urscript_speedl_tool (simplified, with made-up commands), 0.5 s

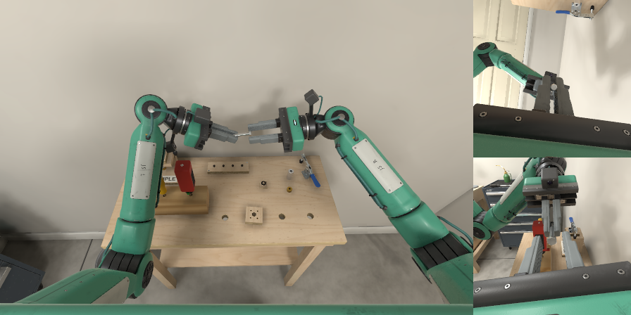R 43 428 437, -99 16 -1, -4 -16 99, 30. L -11 438 436, 90 43 3, -2 -4 100, 6. Base. Head 0 50. Camera 731, 0 77 64, 100 0 0

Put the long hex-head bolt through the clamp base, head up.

right: speedl(in_tool([0.000, 0.001, 0.001, 0.00, 0.00, -0.02]), a=5)
right: rq_move(255)
left: speedl(in_tool([0.000, 0.000, 0.000, 0.00, 0.00, 0.00]), a=5)
left: rq_move(255)
set_base([0.000, 0.000, 0.000])
set_head([0.00, 0.00])
